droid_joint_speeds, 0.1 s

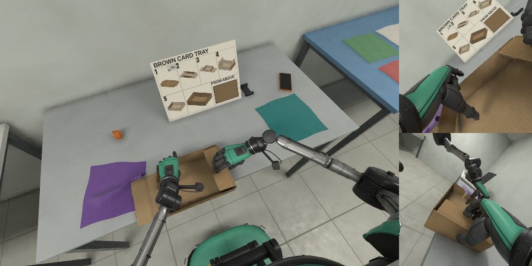R joints 34 42 -49 93 107 -55 -74, 426 -51 866, 1 41 -91, 2 91 41, 51, tips 15 14 124, 21 80 126, 4 80 125, -13 80 121, -27 82 109. L joints 15 39 -38 110 2 -47 44, 513 135 854, 33 -7 -94, -92 19 -34, 72, tips 15 12 123, 16 -106 124, 6 -44 74, -10 -40 66, -21 -39 59. Torso joints 314. Base. Camera 201 111 1601, 49 -15 -86, -34 -94 -4

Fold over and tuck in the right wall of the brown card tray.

[0.00, 0.00, 0.00, 0.00, 0.00, 0.00, 0.00, 0.47, 0.000, 0.000, 0.000, 0.000, 0.000, 0.000, 0.000, 0.000, 0.000, 0.000, 0.000, 0.000, 0.000, 0.000, 0.000, -0.02, -0.04, -0.01, -0.10, -0.05, 0.09, 0.01, 0.26, 0.000, 0.000, 0.000, 0.000, 0.000, 0.000, 0.000, 0.000, 0.000, 0.000, 0.000, 0.000, 0.000, 0.000, 0.000, 0.000, 0.000, 0.000, 0.00]
